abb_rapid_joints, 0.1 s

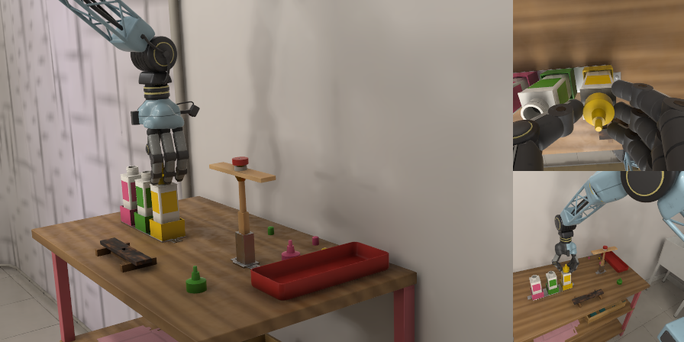R joints -50 51 -26 84 27 50 105, 702 425 160, 0 0 -100, 0 -100 0, 36, tips 0 -30 176, 30 24 177, 0 28 179, -30 23 177. Torso joints 581. Camera 165 -1229 516, 42 88 -21, 90 -44 -5
MoveAbsJ [-50.0,51.4,-26.2,84.5,26.6,50.2,105.3], vmax, fine, tool0;
g_MoveTo 35.6;
Set_thumb [0.0,-30.4,175.5];
Set_index [30.3,24.1,177.3];
Set_middle [0.0,28.5,178.9];
Set_ring [-30.3,23.3,177.4];
Set_torso [581.5];

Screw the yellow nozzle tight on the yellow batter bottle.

MoveAbsJ [-51.9,52.2,-29.1,84.6,29.6,50.9,116.9], vmax, fine, tool0;
g_MoveTo 19.6;
Set_thumb [0.0,-26.1,174.5];
Set_index [30.3,23.8,177.2];
Set_middle [0.0,22.7,177.7];
Set_ring [-30.3,23.2,177.4];
